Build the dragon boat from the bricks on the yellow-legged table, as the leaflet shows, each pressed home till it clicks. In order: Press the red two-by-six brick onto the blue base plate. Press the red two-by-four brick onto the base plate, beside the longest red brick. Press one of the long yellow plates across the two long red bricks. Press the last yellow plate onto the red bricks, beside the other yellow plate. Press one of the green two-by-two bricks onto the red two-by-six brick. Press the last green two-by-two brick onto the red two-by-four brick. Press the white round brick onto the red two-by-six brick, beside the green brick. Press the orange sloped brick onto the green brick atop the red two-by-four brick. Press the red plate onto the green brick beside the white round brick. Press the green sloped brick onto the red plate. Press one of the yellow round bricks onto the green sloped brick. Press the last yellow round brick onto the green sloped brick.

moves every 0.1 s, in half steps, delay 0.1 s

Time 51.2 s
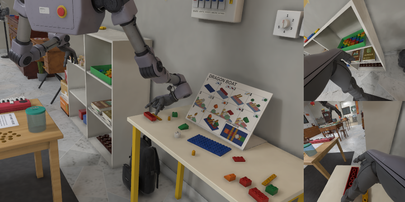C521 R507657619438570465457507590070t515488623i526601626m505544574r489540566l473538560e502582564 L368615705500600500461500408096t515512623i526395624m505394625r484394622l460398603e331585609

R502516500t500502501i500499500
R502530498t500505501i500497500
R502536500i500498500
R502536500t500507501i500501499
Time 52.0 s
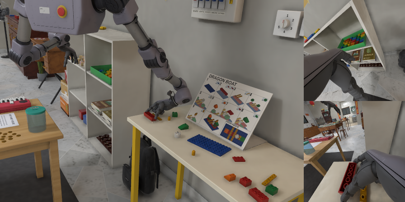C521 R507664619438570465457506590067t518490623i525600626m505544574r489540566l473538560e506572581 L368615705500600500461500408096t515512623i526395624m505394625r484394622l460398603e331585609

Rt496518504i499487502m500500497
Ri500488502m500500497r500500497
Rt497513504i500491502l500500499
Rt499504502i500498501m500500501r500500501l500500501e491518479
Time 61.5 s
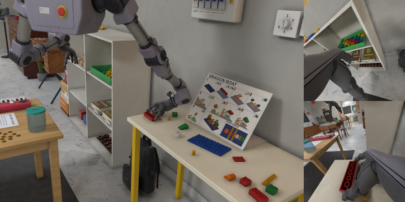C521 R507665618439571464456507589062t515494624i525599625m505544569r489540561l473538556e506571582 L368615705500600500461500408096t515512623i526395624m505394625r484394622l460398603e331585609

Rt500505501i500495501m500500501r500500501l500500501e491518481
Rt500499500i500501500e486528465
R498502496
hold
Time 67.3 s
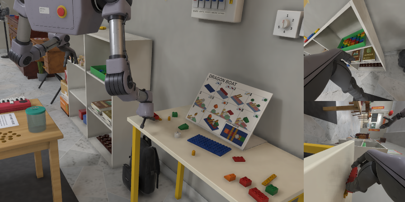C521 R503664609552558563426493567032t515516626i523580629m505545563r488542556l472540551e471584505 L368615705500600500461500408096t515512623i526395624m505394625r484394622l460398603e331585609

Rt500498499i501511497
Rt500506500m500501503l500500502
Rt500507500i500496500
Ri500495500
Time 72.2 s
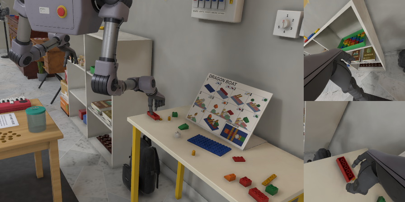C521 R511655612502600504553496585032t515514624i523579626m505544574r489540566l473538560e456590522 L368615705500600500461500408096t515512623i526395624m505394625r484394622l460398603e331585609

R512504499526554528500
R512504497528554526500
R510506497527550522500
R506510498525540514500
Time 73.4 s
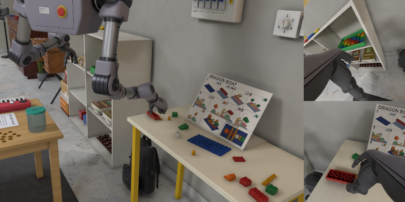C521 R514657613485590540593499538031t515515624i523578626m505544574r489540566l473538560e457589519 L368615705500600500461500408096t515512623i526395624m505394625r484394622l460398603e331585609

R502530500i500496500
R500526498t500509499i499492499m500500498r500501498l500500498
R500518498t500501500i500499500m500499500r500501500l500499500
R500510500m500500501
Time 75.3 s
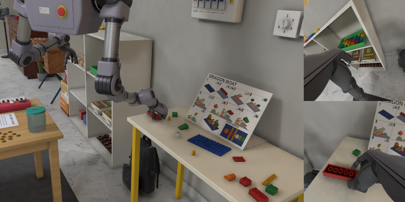C521 R515664613485590541593498538018t515523624i522569626m505544574r489540566l473538559e458590521 L368615705500600500461500408096t515512623i526395624m505394625r484394622l460398603e331585609

Rm500500497r500500497l500500497
Rm500500497r500500497l500500498
Rm500500497l500500498
Rm500500497r500500497l500500498
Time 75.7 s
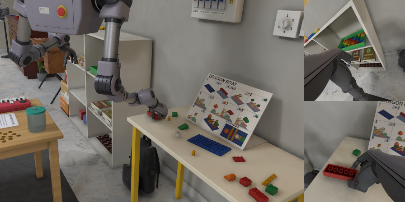C521 R515664613485590541593498538017t515525624i522569626m505544570r489541562l473538556e458590521 L368615705500600500461500408096t515512623i526395624m505394625r484394622l460398603e331585609

Rm500500497r500501497l500501498
Rm500500497l500501498
Rm500500497r500501497l500501498
Rm500500497r500501498l500501498
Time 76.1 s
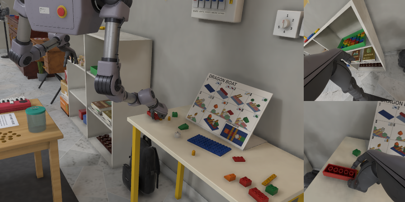C521 R515664613485590541593498538017t515525624i522569626m505544566r488541558l473538553e458590521 L368615705500600500461500408096t515512623i526395624m505394625r484394622l460398603e331585609

hold
Rm500501498r500501499l500501499
Rl500501499
Rt500512498m500501499
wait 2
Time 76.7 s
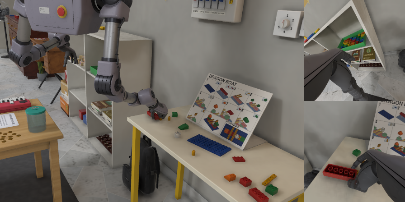C521 R515664613485590541593498538017t515525624i522569626m505545563r488543556l472540551e458590521 L368615705500600500461500408096t515512623i526395624m505394625r484394622l460398603e331585609

Rt501513497
hold
hold
hold
Rt501512497
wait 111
R500482496492496497500
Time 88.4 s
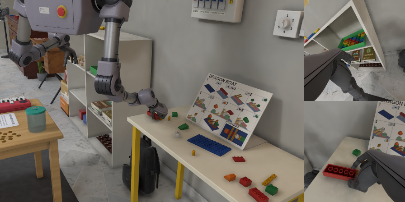C521 R514664613485590541593498538017t515525624i522569626m505545563r488543556l472540551e458590521 L368615705500600500461500408096t515512623i526395624m505394625r484394622l460398603e331585609

R502460494483490491500
R504450494473480480500t502512497i499485495
R505452490464474472500t503513498
R505456486460472466500i499487496
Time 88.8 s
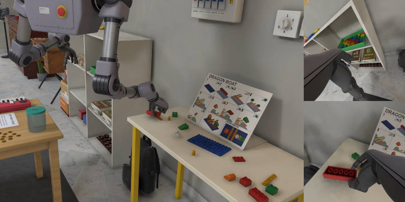C521 R515658611490595529589496545015t513525624i522566625m505545563r488543556l472540551e457590520 L368615705500600500461500408096t515512623i526395624m505394625r484394622l460398603e331585609

R505464484462472464500t504514497
R505472484461472460500
R503478484465472460500
R501480482467472458500
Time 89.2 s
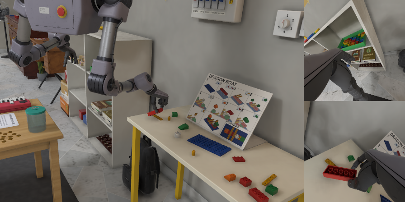C521 R517649606517599498574489567016t514525625i522566625m505545563r488543556l472540551e451590522 L368615705500600500461500408096t515512623i526395624m505394625r484394622l460398603e331585609

R503484480469472458500
R503488478473470456500
R503492478475472455500
R502496476477472453500
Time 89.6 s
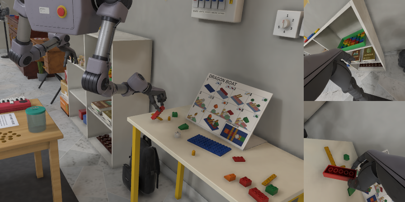C521 R519645601549586484553485584016t514525625i522566625m505545563r488543556l472540551e446588521 L368614705500600500461500408096t515512623i526395624m505394625r484394622l460398603e331585609

R503498478479472451500
R502502476483472451500
R502506476485472451500
R502508476487470449500
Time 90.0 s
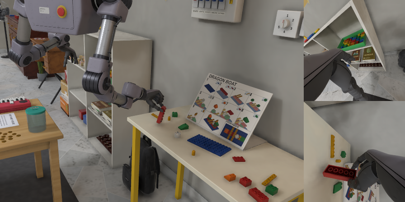C521 R520644596579560486529484594016t514525625i522566625m505545563r488543556l472540551e448586513 L368615705500600500461500408096t515512623i526395624m505394625r484394622l460398603e331585609

R504510476489470449500
R504512476493470448500
R505512480497472450500
R503510486497476456500
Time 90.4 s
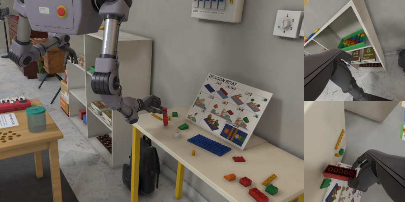C521 R522645592597525502502485599016t514525625i522566625m505545563r488543556l472540551e458585506 L368615705500600500461500408096t515512623i526395624m505394625r484394622l460398603e331585609

R503508492498482468500
R502504498499490484500
hold
hold
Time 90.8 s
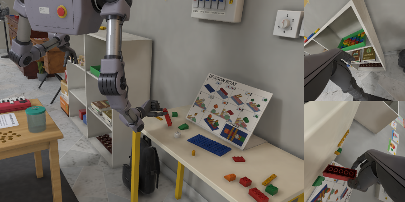C521 R522646590599506513488487598016t514525625i522566625m505545563r488543556l472540551e465585507 L368615705500600500461500408096t515512623i526395624m505394625r484394622l460398603e331585609

hold
R496514500500502502500
R492526500500504508500
R482522505501508520500
R474512508502512532500
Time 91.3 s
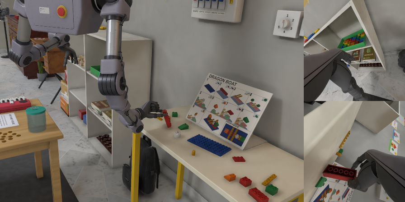C521 R522648590599507512489487599016t514525625i522566625m505545563r488543556l472540551e464586508 L368615705500600500461500408096t515512623i526395624m505394625r484394622l460398603e331585609

R474514508502514538500
R479512509502514538500
R481510511504516540500
R483512513504516538500
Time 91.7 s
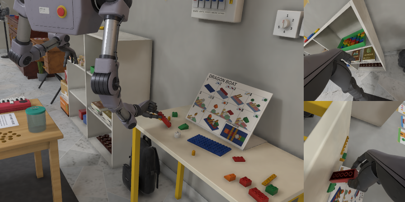C521 R516652592595532502503484599015t514525624i522566625m505545563r488543556l472540551e457585508 L368615705500600500461500408096t515512623i526395624m505394625r484394622l460398603e331585609

R485514515506516538500
R491514515508518536500
R493516514508518536500
R495516516508516536500
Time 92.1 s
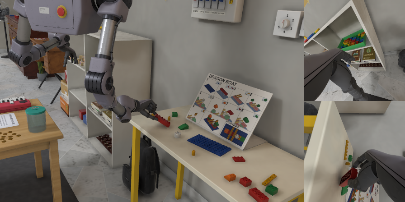C521 R513656594581558493521483596015t515525624i522566625m505545563r488543556l472540551e451586510 L368615705500600500461500408096t515512623i526395624m505394625r484394622l460398603e331585609

R497518514510518535500
R501518514512518535500
R503518514514518533500
R505518514514518531500
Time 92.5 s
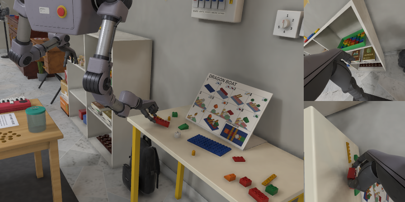C521 R512661597562577489537483591015t515525624i522566625m505545563r488543556l472540551e448587515 L368615705500600500461500408096t515512623i526395624m505394625r484394622l460398603e331585609

R505518510512516527500
R504512508509512521500
R502506504505508512500
hold
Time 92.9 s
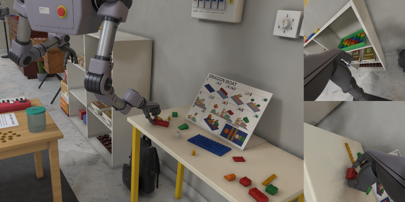C521 R512665600544589491550484585015t514525624i522566625m505545563r488543556l472540551e449588518 L368615705500600500461500408096t515512623i526395624m505394625r484394622l460398603e331585609

hold
Rt503511498i499491498
R500500500t501504499i500497499
Rt500499500i500500499
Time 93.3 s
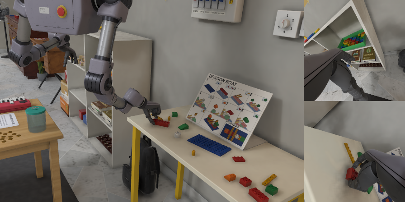C521 R512665600542590491552484584015t513525624i522566625m505545563r488543556l472540551e449588519 L368615705500600500461500408096t515512623i526395624m505394625r484394622l460398603e331585609

Ri500500499
R500498498t500499500i500501500
R500494498t500499500
R500474500t500497500i500503500
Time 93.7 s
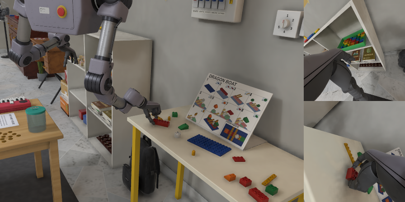C521 R512665600542590491552484584018t513524624i522568625m505545563r488543556l472540551e449588519 L368615705500600500461500408096t515512623i526395624m505394625r484394622l460398603e331585609

R502450500500500502500t501494500i501506500m500499503r500499503l500499502
R504432498503500514500t502493500i501508500m500499506r500499505l500499504
R506424498506502528500r500499505l500499504
R508440500508500540500m500500506r500499506l500499505
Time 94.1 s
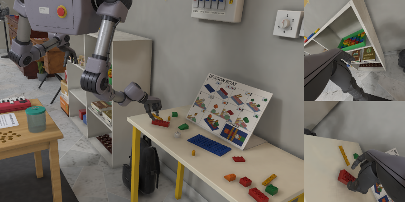C521 R512655600538592492553486584025t514519624i523574625m505544565r488542558l472539553e445587517 L367615705500600500461500408096t515512623i526395624m505394625r484394622l460398603e331585609

R506466500509498548500m500500506r500499505l500499504
R504486500509498544500r500499504l500499504
R502500500506500534500m500500503
R500506500503502520500
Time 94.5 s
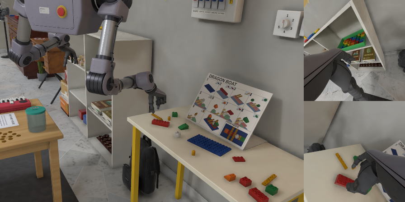C521 R512647600509600498555497584029t515516624i523577625m505544573r489541565l473538558e454587512 L368615705500600500461500408096t515512623i526395624m505394625r484394622l460398603e331585609

Rr500500501
hold
hold
hold
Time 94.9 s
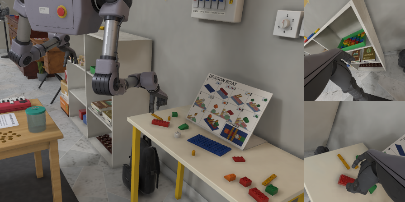C521 R512648600500600500556500583029t515516624i523577625m505544574r489540566l473538559e458587511 L368615705500600500461500408096t515512623i526395624m505394625r484394622l460398603e331585609

Rt500495501i501507502m500500508
Rt500486502i502517502m500506528
Rt500477500i502521500m500531546
Rt500478498i502518498m500554541
Ri501513497m500550522
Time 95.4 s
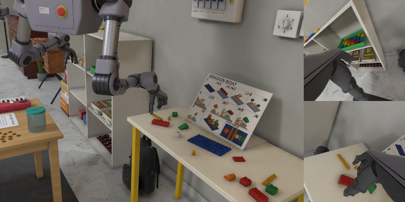C521 R512648600500600500556500583065t515498626i525596627m505559613r489540566l473538559e458587511 L368615705500600500461500408096t515512623i526395624m505394625r484394622l460398603e331585609

Rm500535505
Rm500516500
hold
hold
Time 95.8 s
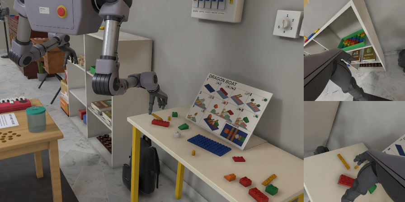C521 R512648600500600500556500583096t515489623i526605624m505605626r489540566l473538559e458587511 L368615705500600500461500408096t515512623i526395624m505394625r484394622l460398603e331585609

hold
R518504495500482500500t500505501i499495501m500499499
R533512490500466500500t500509501i499491501m500495499
R537534488500466500500t500511501i499489501m500492500
R527554490500474502500t500511500i499490500m500490500
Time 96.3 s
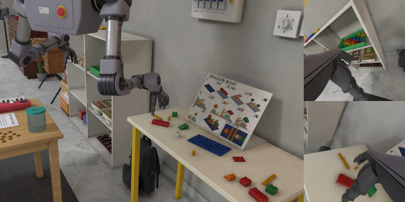C521 R515649599500600500545500589094t515493624i525600625m505604625r489540566l473538559e466586508 L367615705500600500461500408096t515512623i526395624m505394625r484394622l460398603e331585609

R512540495502486502500t500511500i499490500m500489500
R504514500502496500500t500511500i499490500m500489500
Rt500507500i500495500m500489500
Rt500506500i500495500m500489500
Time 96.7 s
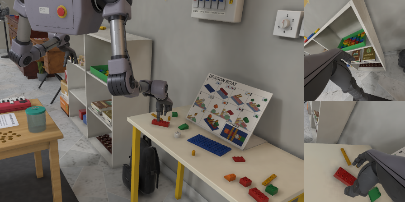C521 R519656598500600500534500594070t515505624i524588625m505593625r489540566l473538559e473585507 L368615705500600500461500408096t515512623i526395624m505394625r484394622l460398603e331585609

Ri500496500m500495500
Rt501500500i500499500m500500501
Rt500505500i500498500m500499500r500500499
R500506500t500502500i500497500m500497500r500499500
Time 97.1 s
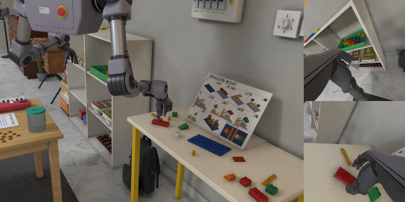C521 R519656598500600500534500594055t515512624i524582625m505583625r489540566l473538559e473585507 L368615705500600500461500408096t515512623i526395624m505394625r484394622l460398603e331585609

R502518498500498500500t500504500i500495500m500495500
R502526498t500504500i500495500m500495500
R502530500i500495500m500495500
R500526500t500504500i500495500m500495500
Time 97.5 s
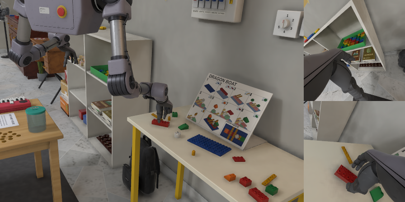C521 R520660597500600500533500594046t515517624i523577625m505578625r489540566l473538559e473586508 L368615705500600500461500408096t515512623i526395624m505394625r484394622l460398603e331585609

R498520500t500504500i500495500m500495500
R500512500t500504500i499495500m500495500
R500506500t500504500i500495500m500495500
Rt500504500i499495500m500495500
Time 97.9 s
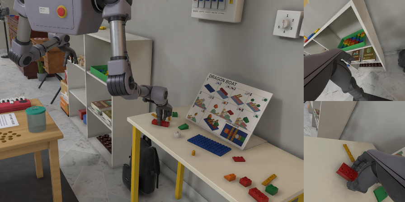C521 R519664597500600500533500594035t515521624i523571625m505571625r489540566l473538559e472586510 L368615705500600500461500408096t515512623i526395624m505394625r484394622l460398603e331585609

Rt500504500i499495500m500495500
Rt500504500i499494500m500495500
Rt500499500i500500499m500495500
Rt501511497i500495498m500496498r500501499
Rt502522494i499490497m500492496r500500497l500500497
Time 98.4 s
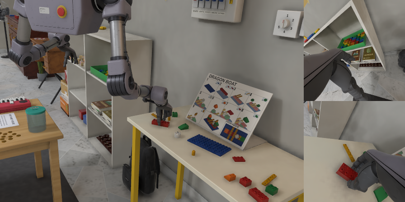C521 R519664598500600500533500594029t515522625i522567626m505566626r489540566l473538559e472587510 L368615705500600500461500408096t515512623i526395624m505394625r484394622l460398603e331585609

Rt503531490i499486496m500489494
R500484500i499485496m500488495r500500497
R500454500m500487495r500500497l500500498
R502422500r500500497l500500498
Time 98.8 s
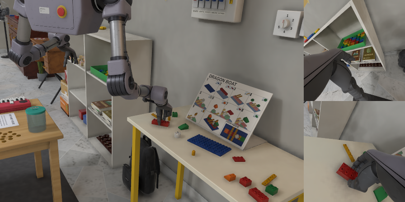C521 R519663598500600500533500594026t515525624i522566625m505566625r489540563l473538556e473586510 L368615705500600500461500408096t515512623i526395624m505394625r484394622l460398603e331585609

R502394500r500500497l500500498
R500396500
R500422500r500501497l500501498
R498454500
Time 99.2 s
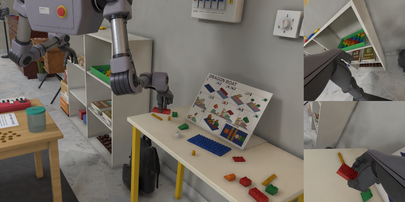C521 R520644597500600500533500594026t515525624i522566625m505566625r489540559l473538554e477582502 L368615705500600500461500408096t515512623i526395624m505394625r484394622l460398603e331585609

R498482500
Rr500501499l500501498
R500500500
hold
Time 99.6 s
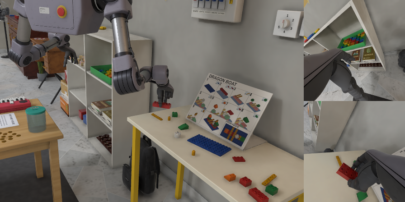C521 R519638597500600500533500594026t515525624i522566625m505566625r488541557l473539553e480580500 L368615705500600500461500408096t515512623i526395624m505394625r484394622l460398603e331585609

Ri499485495r500501499l500501499 B498498496
B494490485
R502500498 B487480470
B479470455
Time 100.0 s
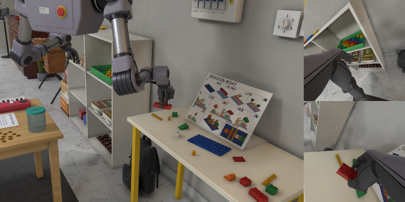C521 R521638592500600500536500593026t515525624i522566625m505566625r488542556l472540551e480580498 L373614705500600500458500409096t515512623i526395624m505394625r484394622l460398603e333585608

B472463443
B468457434
B466454429
B466454429
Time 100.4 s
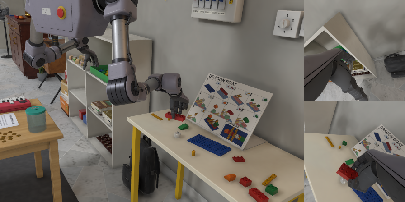C521 R536638554500600500551500586026t515525624i522566625m505566625r488542556l472540550e479580471 L410615690500600500443500418096t515512623i526395624m505394625r484394622l460398603e352585604

B468457432
B471462439
B477469451
B484477464
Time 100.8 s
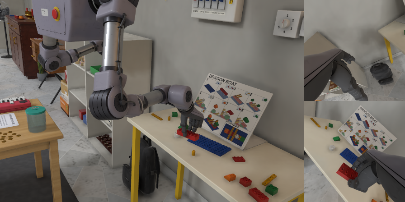C521 R545637509500600500567500574026t515525624i522566625m505566625r488542556l472540550e472580438 L447615667500600500428500430096t515512623i526395624m505394625r484394622l460398603e374585594

B491487480
hold
hold
hold
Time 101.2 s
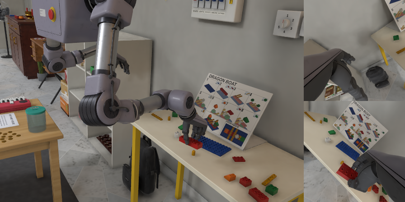C521 R545638497500600500571500571026t515525624i522566625m505566625r488542556l472540550e467580427 L455615660500600500425500434096t515512623i526395624m505394625r484394622l460398603e381585589

hold
hold
hold
hold
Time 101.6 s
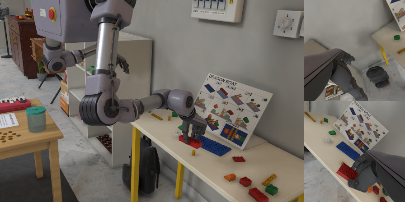C521 R545638498500600500571500571026t515525624i522566625m505566625r488542556l472540550e467580428 L455615661500600500425500434096t515512623i526395624m505394625r484394622l460398603e380585590

R517498519
R539498542
R558504567
R569514578500498500500
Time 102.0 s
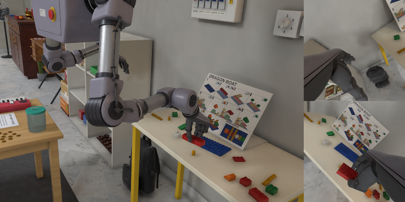C521 R550638504500600500571500571026t515525624i522566625m505566625r488542556l472540550e470584433 L455615661500600500425500434096t515512623i526395624m505394625r484394622l460398603e380585590

R575520585
R575524583
R577532585
R575538583500498500500
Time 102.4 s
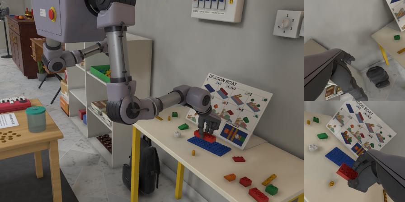C521 R566643522499600500570500572026t515525624i522566625m505566625r488542556l472540550e481591456 L455615661500600500425500434096t515512623i526395624m505394625r484394622l460398603e380585590

R569548576
R562558566
R541560546
R521552523
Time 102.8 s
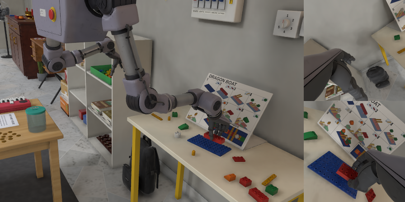C521 R580653537499600500569501572026t515525624i522566625m505566625r488542556l472540550e495590478 L455615661500600500425500434096t515512623i526395624m505394625r484394622l460398603e380585590

R506538508498500498500
R502516500
hold
hold
